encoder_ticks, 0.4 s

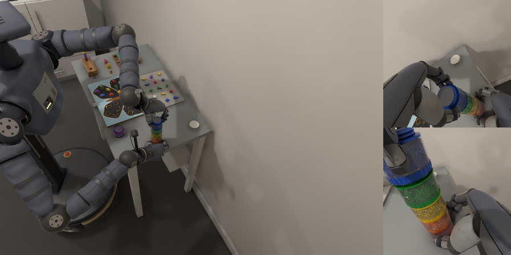R joints 37 39 -54 105 47 -37 68, 545 -32 21, -3 76 -65, 100 3 0, 40, tips 17 16 124, 24 73 125, 7 71 125, -10 43 56, -22 42 51. L joints 105 5 -100 89 73 -100 118, 546 -18 170, 0 0 -100, -80 -60 0, 42, tips 15 -15 124, 24 -72 125, 6 -72 125, -10 -43 56, -22 -42 51. Torso joints 622. Base. Camera 599 -685 1021, 9 60 -79, 99 0 11
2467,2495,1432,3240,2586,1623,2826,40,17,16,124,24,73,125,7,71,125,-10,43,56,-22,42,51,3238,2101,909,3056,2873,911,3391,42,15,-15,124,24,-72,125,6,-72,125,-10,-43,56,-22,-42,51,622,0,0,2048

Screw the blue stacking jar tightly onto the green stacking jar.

2578,2463,1391,3045,3119,1564,2247,25,19,59,110,21,49,118,6,51,118,-11,43,56,-22,42,51,3224,2277,924,3206,2801,1247,2886,27,19,-58,110,21,-51,119,6,-50,116,-10,-42,56,-22,-42,51,621,0,0,2048
